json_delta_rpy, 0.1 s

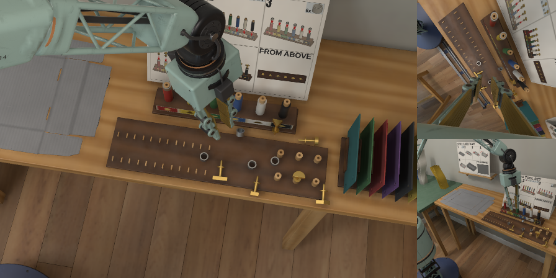R 646 -542 177, -9 -19 -98, 88 -48 1, 29. Base. Camera 216 -661 1278, 33 11 -94, 31 -95 0

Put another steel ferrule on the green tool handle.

{"arm": {"position": {"x": -6.4, "y": 8.9, "z": -2.6}, "rotation": {"roll": 0.0, "pitch": 0.0, "yaw": -5.1}}}
